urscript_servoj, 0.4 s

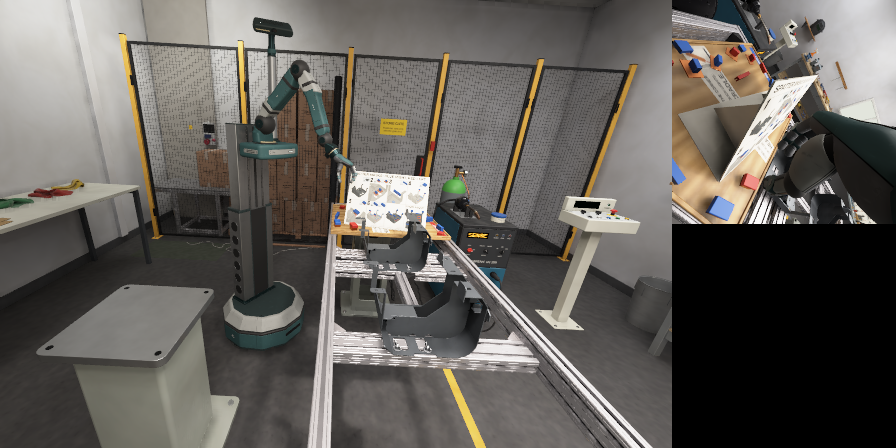R joints -12 34 127 -23 -29, 555 102 238, 21 -25 -95, 82 57 3, 42, tips 15 18 125, 21 75 125, 4 75 125. Torso joints 937. Base. Camera 1337 -1139 517, -52 78 -34, 82 57 5
servoj([-0.2086, 0.5888, 2.2115, -0.4044, -0.4996])
rq_move(144)
set_thumb([0.015, 0.018, 0.125])
set_index([0.021, 0.075, 0.125])
set_middle([0.004, 0.075, 0.125])
set_torso([0.937])
set_base([0.000, 0.000, 0.0000])

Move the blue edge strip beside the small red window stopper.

servoj([-0.3052, 0.5652, 2.3768, -0.4604, -0.2445])
rq_move(143)
set_base([0.000, 0.000, 0.0001])
